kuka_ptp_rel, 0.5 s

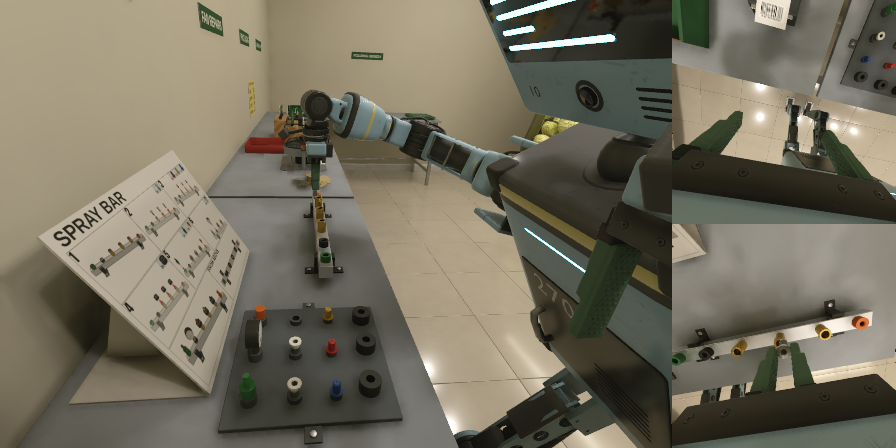R joints 134 74 -88 85 93 -107 10, 479 -538 1010, -1 0 -100, 1 -100 0, 19. L joints 153 56 -74 124 132 -113 79, 316 245 1147, 0 0 -100, 0 -100 0, 110. Torso joints 368. Base. Camera 521 351 1303, -11 -90 -42, -99 10 4

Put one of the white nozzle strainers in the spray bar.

R: PTP_REL {A1 -1.75, A2 1.78, A3 1.17, A4 -9.26, A5 -3.59, A6 0.52, A7 -11.55}
R: GRIP(15.2)
